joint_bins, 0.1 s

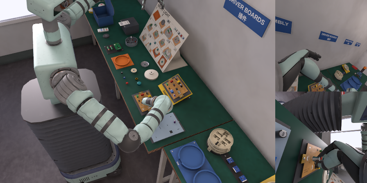R joints 45 59 -54 95 137 -72 -107, 429 -159 52, 33 44 -83, -76 65 4, 1, tips 13 30 104, 14 50 105, 5 38 53. L joints 78 65 -35 104 112 -58 92, 522 78 495, -9 -89 -44, -100 10 1, 81, tips 13 10 103, 18 -89 104, 3 -89 105. Torso joints 255. Base. Camera 142 -865 1056, 19 62 -76, 95 -31 -1

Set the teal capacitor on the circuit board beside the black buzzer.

127 127 128 126 127 128 126 1 128 128 128 128 128 128 128 128 128 128 128 128 128 128 128 128 255 128 128 128 128 128 128 128 128 128 128 128 128 128
